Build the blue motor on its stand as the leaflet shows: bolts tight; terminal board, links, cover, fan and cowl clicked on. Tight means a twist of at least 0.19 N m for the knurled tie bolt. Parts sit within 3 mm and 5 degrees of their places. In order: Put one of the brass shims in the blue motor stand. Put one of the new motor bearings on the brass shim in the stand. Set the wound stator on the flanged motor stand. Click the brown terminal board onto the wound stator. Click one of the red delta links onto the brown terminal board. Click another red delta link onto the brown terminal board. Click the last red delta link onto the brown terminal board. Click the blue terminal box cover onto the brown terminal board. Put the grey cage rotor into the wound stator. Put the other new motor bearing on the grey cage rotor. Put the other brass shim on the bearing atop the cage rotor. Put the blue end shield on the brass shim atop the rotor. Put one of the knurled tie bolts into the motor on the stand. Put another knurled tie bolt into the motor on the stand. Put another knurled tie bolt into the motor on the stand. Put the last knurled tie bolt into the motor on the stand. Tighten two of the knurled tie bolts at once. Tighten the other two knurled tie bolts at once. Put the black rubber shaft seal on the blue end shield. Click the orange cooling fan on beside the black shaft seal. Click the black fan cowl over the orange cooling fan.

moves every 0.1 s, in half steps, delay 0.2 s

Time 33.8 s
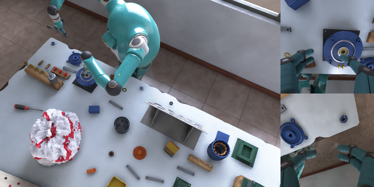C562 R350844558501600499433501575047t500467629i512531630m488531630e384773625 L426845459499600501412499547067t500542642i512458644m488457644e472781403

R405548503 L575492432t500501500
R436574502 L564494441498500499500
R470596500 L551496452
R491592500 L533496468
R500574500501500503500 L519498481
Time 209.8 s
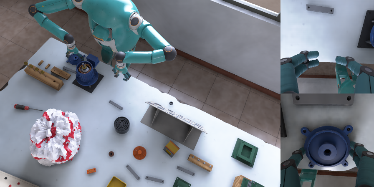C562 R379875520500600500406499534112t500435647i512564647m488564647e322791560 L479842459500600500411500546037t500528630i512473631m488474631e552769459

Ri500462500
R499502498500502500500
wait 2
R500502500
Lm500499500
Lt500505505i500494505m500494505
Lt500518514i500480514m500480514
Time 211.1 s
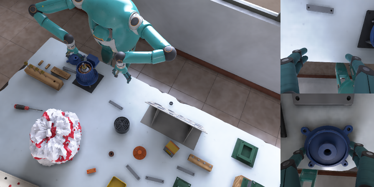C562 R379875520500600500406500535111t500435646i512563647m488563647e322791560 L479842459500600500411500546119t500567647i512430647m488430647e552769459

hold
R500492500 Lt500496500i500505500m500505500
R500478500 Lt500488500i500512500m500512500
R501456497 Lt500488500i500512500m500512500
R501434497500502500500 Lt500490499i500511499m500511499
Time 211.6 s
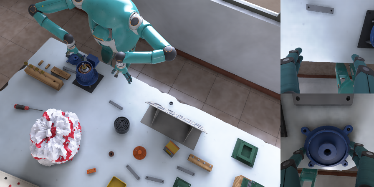C562 R379874521500600500406500535111t500435646i512563647m488563647e322790560 L479843459500600500411500546126t500572646i512429647m488429647e552769459

R501410497e496438505 Lt500493500i500511500m500511500
R503394494500504500500e497428504 Lt500495500i500511500m500511500
R512388480500506500500e503432489 Lt500495500i500512500m500512500
R521390467e510440472 Lt500494500i500505500m500505500
R530396453500504500500e517448455 Lt500493500i500505500m500505500
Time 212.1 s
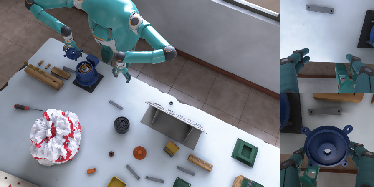C562 R380852519500600499407500537111t500435646i512563647m488563647e321777561 L479842459500600500411500546094t500558646i512447647m488447647e552769459

R538402442500504500500e527454439 Lt500492500i500503500m500503500
R545410434500504500500e535458428 Lt500499500i500504500m500504500
R546416429500504500500e542460424 Lt500485500i500515499m500515499
R551426424500506500500e549466421 Lt500497500i500501500m500501500
R556440417e557474419 Lt500498500i500501500m500501500
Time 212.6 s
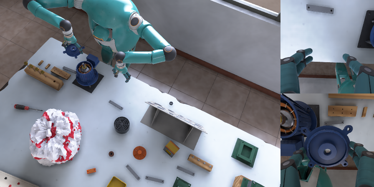C562 R390825505500600499409500541111t500435646i512563647m488563647e326763548 L479842459500600500411500546079t500550646i512454647m488454647e552769459

R561462410500504500500e565484417 Lt500503499i500494500m500494500
R562482407500504500500e570494418 Lm500496500
R556498417498504501500e563502431
R546504433498504501500e552504448
R527510461e532506470
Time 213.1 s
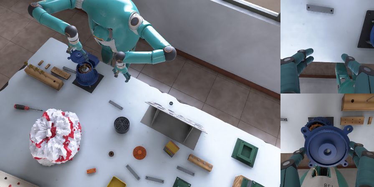C562 R406813481500600500410500544111t500435646i512563647m488563647e343758525 L479843459500600500411500546073t500546645i512456646m488456647e552769459

R510516484e511508490
R502512495497500499500
hold
hold
hold
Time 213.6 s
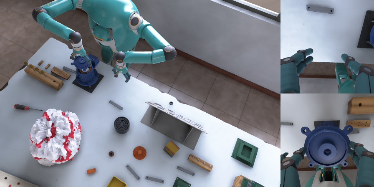C562 R411816473500600499411500546111t500435646i512563647m488563647e351759517 L479842459500600500411500546074t500546645i512455646m488455647e552769459

R498508501 Lt500495500i500505500m500504500
R499518503 Lm500505500
R501522502 Lt500495500
R501520502 Lt500496500
R501512502 Lt500489499i500508499m500508499
Lt500497500i500503500m500503500
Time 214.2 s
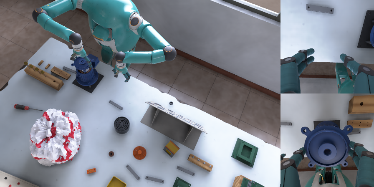C562 R411820473500600499411501546111t500435646i512563647m488563647e350761517 L479842459500600500411500546066t500542645i512459646m488458647e552769459

Lt500502500i500500501m500501500
Li500497501
Lm500498500
hold
R500498500497500499500
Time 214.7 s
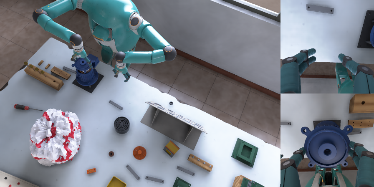C562 R411821474500600499411501546111t500435646i512563647m488563647e350762517 L479842459500600500411500546060t500539645i512462647m488462646e552769459

R500500500
R500504500
R500508500
R500510500
R500510500
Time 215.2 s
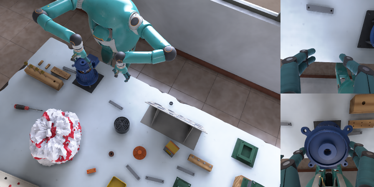C562 R411822473501600498411501546111t500435646i512563647m488563647e350762517 L479842459500600500411500546062t500540645i512461647m488461646e552769459

R501510502
R501510502
R500510500
R500510500
R500508500500498500500
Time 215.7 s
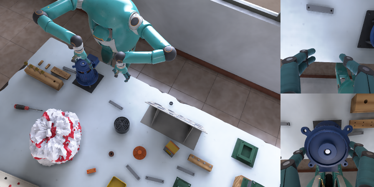C562 R411825473501600498411501546111t500435646i512563647m488563647e349764517 L479842459500600500411500546062t500540645i512461647m488461646e552769459

R500508500
R500510500
R500510500
R500510500
R500510500
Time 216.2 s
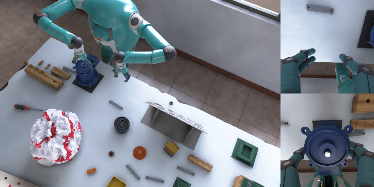C562 R411829473501600498411501545111t500435646i512563647m488563647e349766516 L479842459500600500411500546062t500540645i512461647m488461646e552769459

R500510500
R500508500
R500506500
R500504500
R500502500
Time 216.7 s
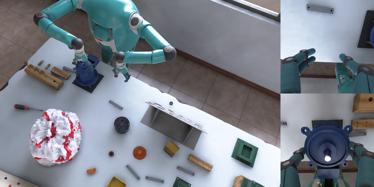C562 R411832473501600498411501545111t500435646i512563647m488563647e349768516 L479842459500600500411500546062t500540645i512461647m488461646e552769459

R500502500
R500502500
R500502500
R500504500
hold
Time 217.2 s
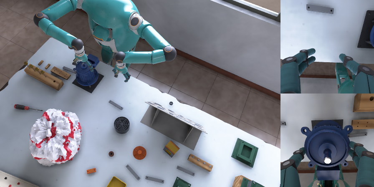C562 R411833473500600498411501545111t500435646i512563647m488563647e349768516 L479842459500600500411500546062t500540645i512461647m488461646e552769459

R500504500
R500506500
hold
R500498500
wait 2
Rt500547497m500461500
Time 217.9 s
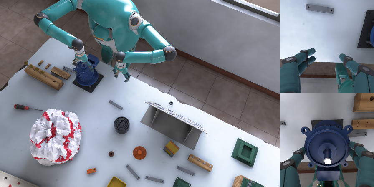C562 R411833473500600499411501545111t500435647i512563647m488563647e350769516 L479843459500600500411500546062t500540645i512461647m488461646e552769459

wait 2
R500500500t500524502i500481502m500480502
Rt500500501i500500501m500500501
R500498500t500499500i500502500m500502500
Rt500498500i500503500m500503500
R500498500t500497500i500503500m500503500
Rt500494500i500505500m500505500
Rt500496500
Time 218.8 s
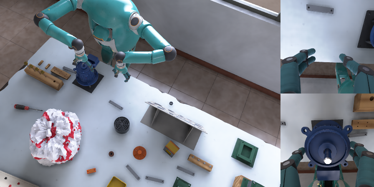C562 R411833473500600498411501545117t500432646i512566647m488566647e349769516 L479842459500600500411500546062t500540645i512461647m488461646e552769459

Ri500501500m500501500
R500498500t500501500 Lt500496500i500504499m500504500
R500488500m500499500 Lt500488500i500512499m500512500
R498476501500502500500i500500499 Li500512500
R498454501500508500500t500500499 Lt500488500i500512500m500512500
R497436499500518500500t500503499i500498499m500497499 Lt500496500i500503500m500503500
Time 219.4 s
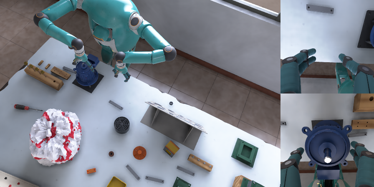C562 R411832473501600498411501545124t500429646i512569647m488569647e349768516 L479843459500600500411500546056t500537645i512465646m488464646e552769459

R487440498500528500500t500511500i500489500m500489500 Lt500483495i500512497m500513497
R474456498502534499500t500512500i500488500 Lt500498500i500502500m500502500
R464464496502538499500t500510500i500488500m500489500 Lt500485495i500512497m500513497
R460470496500538500500t500507500i500488500m500489500 Lt500504502i500498501m500498501
R449484497501538502500t500505500i500488500m500489500 Lt500504502i500498501m500498501
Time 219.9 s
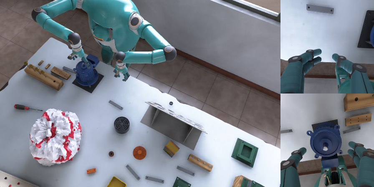C562 R408818473501600498421502562106t500437646i512561647m488561647e348760519 L479842459500600500411500546023t500519643i512479645m488479645e552769459

R439496496503538501500t500505500i500488500m500489500
R435504496502538499500t500506500i500488500m500489500
R433508497500538500500t500507500i500488500m500489500
R435512496500538500500t500509500i500488500m500489500
R435514496500538500500t500509500i500488500m500488500
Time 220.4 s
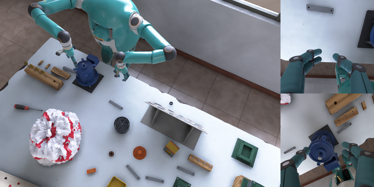C562 R393814472501600499449501586081t500447646i512544647m488546647e341758526 L479843459500600500411500546029t500523645i512478646m488478646e552769459

R435518496501538502500t500509500i500488500m500488500
R436522495501538502500t500509500i500495500m500489500
R439524496500536500500t500511500i500495500m500494500e483504524
R437526496500536500500t500512500m500496500
R437526496500536500500t500505500i500499500
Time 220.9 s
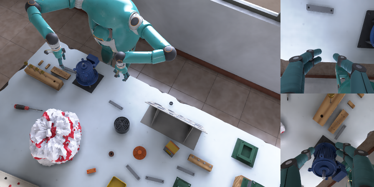C562 R375819471500600500483500599053t500459646i512528647m488530647e335761534 L479842459500600500411500546029t500524645i512477646m488477646e552769459

R439530496500538500500t500509498i500491498m500491498
R439528496499538503500t500504500i500499500m500499500
R439528496501536502500t500510498i500494499m500494499
R441526495500536500500t500501501i500503501m500504501
R442526496500536500500m500503500
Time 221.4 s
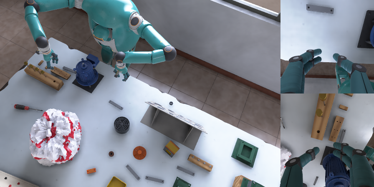C562 R358826470500600500518500598033t500472645i512522646m488522646e331764540 L479843459500600500411500546029t500524645i512477646m488477646e552769459

R444526497500534500500t500498501
R449524497499530503500t500499500
R455520496499526503500
R460518496500524500500
R470514498500520500500
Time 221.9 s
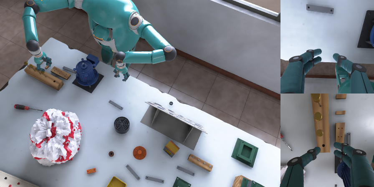C562 R343833469500600500549500587034t500474646i512525647m488525647e329767542 L479842459500600500411500546029t500524645i512477646m488477646e552769459

R477510499500514500500
R483508498500510500500
R488506499500508500500
R493502499
R497500499
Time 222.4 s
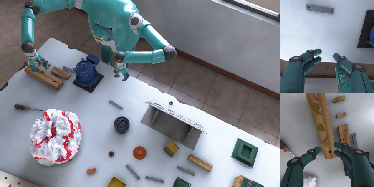C562 R334837469501600500563499578035t500474646i512525647m488525646e328770542 L479842459500600500411500546029t500524645i512477646m488477646e552769459

hold
hold
R499508498
R498516496499500503500
R495526496
R497532495
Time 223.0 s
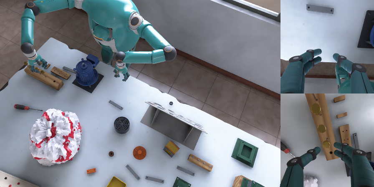C562 R333838468500600500564500577035t500474646i512525647m488525646e328770542 L479842459500600500411500546029t500524645i512477646m488477646e552769459

R499530498
R500522500500498500500
R500512500
hold
hold
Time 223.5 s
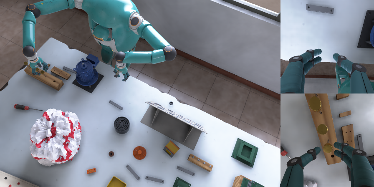C562 R333845468499600500564500577035t500474646i512525647m488525646e329774541 L479842459500600500411500546029t500524645i512477646m488477646e552769459

Rt500504500i500496500m500496500
Rt500512500i500488500m500488500
Rt500512500i500488500
Rt500502500i500498500m500499500
Rt500505498i500496498m500497499
Rt500510495i500492496m500494497
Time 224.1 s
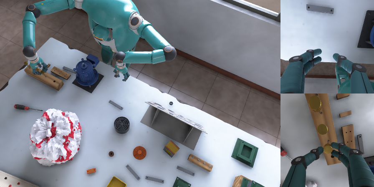C562 R333845468499600500564500577018t500482646i512517647m488517647e329774541 L479842459500600500411500546029t500524645i512477646m488477646e552769459

Rt500513495i500489496m500490497
Rm500491497
Rt500512496i500489497m500491497
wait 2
R500488500t500512495
R500474500
R500454500
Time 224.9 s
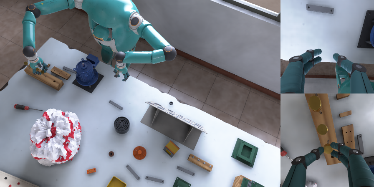C562 R333845468499600500564500577015t500484645i512516647m488516646e329774541 L479842459500600500411500546029t500524645i512477646m488477646e552769459

R500440500
R499432498499492498500t500513494i500488495m500490496
R499430498499478498500
R499428498502458499500
R502428499502438499500t500513495
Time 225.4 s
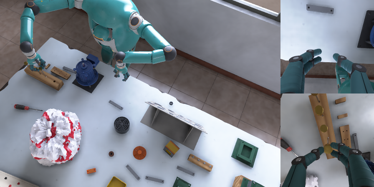C562 R333833468500600500562500579015t500484645i512516647m488516646e328768542 L479842459500600500411500546029t500524645i512477646m488477646e552769459

R507432501500430500500e504466500
R510436502500430500500
R522444502502430499500
R534450505502428499500
R546460506502428499500
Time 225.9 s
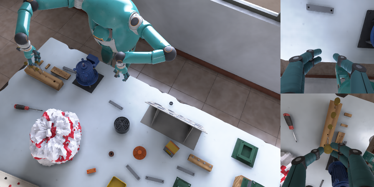C562 R334814468500600500511500599015t500484645i512516646m488516646e330760542 L479843459500600500411500546029t500524645i512477646m488477646e552770459

R550466506500430500500
R557468506499428498500
R563472508501428497500
R565474509502430499500
R567476508500430500500
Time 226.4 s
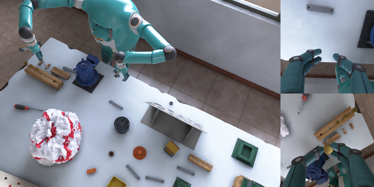C562 R347803469500600500446500584015t500484645i512516646m488516646e331756541 L479842459500600500411500546029t500524645i512477646m488477646e552769459

R567476508499430498500
R567476508501430497500e516486483
R567476508502430499500
R568478510502428499500
R567478508502428499500
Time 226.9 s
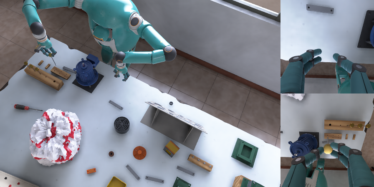C562 R365796471501600500405501532015t500484645i512516646m488516646e334754538 L479842459500600500411500546029t500524645i512477646m488477646e552769459

R567476508499430498500
R568476510499430498500e526478480
R568478510502430499500e530468480
R567480508500430500500e530480475
R569486507501430497500e529490474
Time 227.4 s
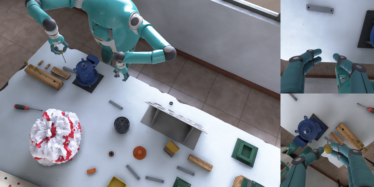C562 R384790474501600500406501465015t500484645i512516646m488516646e340750531 L479842459500600500411500546029t500524645i512477646m488477646e552769459

R569482507499430498500e535472480
R568486510500430500500e535478477
R571492511502428499500e534494471
R570494509501428497500
R569498507499430498500
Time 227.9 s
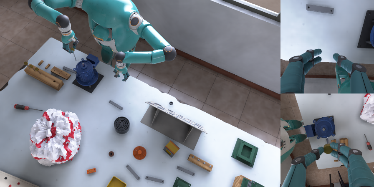C562 R403785476500600500449500414015t500484645i512516646m488516646e349744525 L479843459500600500411500546029t500524645i512477646m488477646e552769459

R567504508499430498500
R563512508500430500500e537498476
R554522508500430500500e532492483
R539538507499432498500e517512485
R522554504501436497500
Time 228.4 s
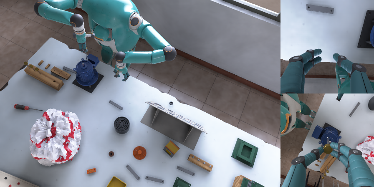C562 R421786478500600500514500401015t500484645i512516646m488516646e360745516 L479842459500600500411500546029t500524645i512477646m488477646e552769459

R507546501499456498500
R500530500500478500500
R500514500500490500500
R501504502
hold
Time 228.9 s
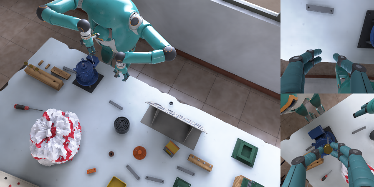C562 R427797479501600500558500419015t500484645i512516646m488516646e361751512 L479843459500600500411500546029t500524645i512477646m488477646e552769459

hold
hold
R500504500
R500508500
R501512502503502501500
R501512502
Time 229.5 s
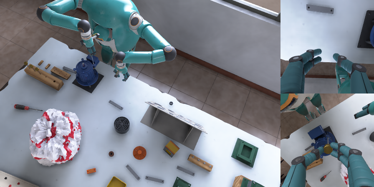C562 R427798479501600500559500419015t500484645i512516646m488516646e361752512 L479842459500600500411500546029t500524645i512477646m488477646e552769459

R500510500502500499500
R500510500
R500510500
R502510499
R502510499
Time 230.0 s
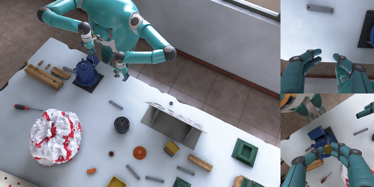C562 R427801479501600502559501419015t500484645i512516646m488516646e361753512 L479842459500600500411500546029t500524645i512477646m488477646e552769459

R501508502
hold
R500502500
hold
hold
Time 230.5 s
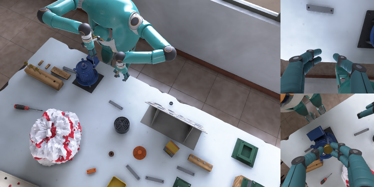C562 R428803479501600502559501419015t500484645i512516646m488516646e361755511 L479842459500600500411500546029t500524645i512477646m488477646e552769459

R500508500
R498518501
R498534501
R500546500
R501556502
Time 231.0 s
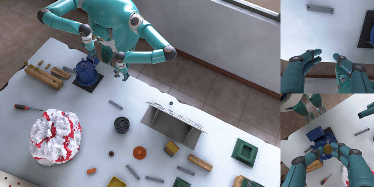C562 R428805479501600502559501419015t500484645i512516646m488516646e361756511 L479842459500600500411500546029t500524645i512477646m488477646e552769459

R501560502
R500558500e496524497
R500552500498498501500
R501538502
R501524502
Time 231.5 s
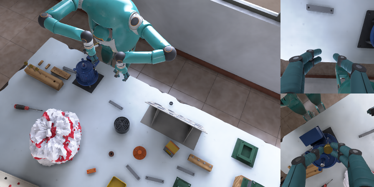C562 R427820479501600502559501419015t500484645i512516646m488516646e360764510 L479842459500600500411500546029t500524645i512477646m488477646e552769459

R500510500
hold
hold
R500500500502500499500
hold
